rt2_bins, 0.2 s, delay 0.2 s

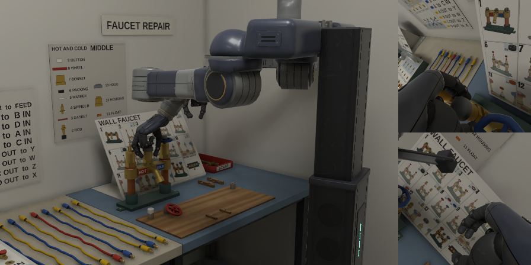R 491 -305 1091, 0 0 -100, 100 4 0, 30, tips 15 24 124, 24 69 125, 7 69 125, -10 40 66, -22 39 60. L 543 -82 989, 1 0 -100, -69 -72 0, 34, tips 15 -22 125, 24 -71 125, 6 -71 125, -10 -41 65, -21 -39 59. Base. Camera -394 1158 1380, 50 -84 -20, -86 -51 0

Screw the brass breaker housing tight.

0 128 128 128 128 128 128 176 128 128 128 128 128 128 128 128 128 128 128 128 128 128 128 129 128 128 128 128 130 177 128 125 128 128 131 128 128 130 128 128 128 128 128 128 128 128 128 128
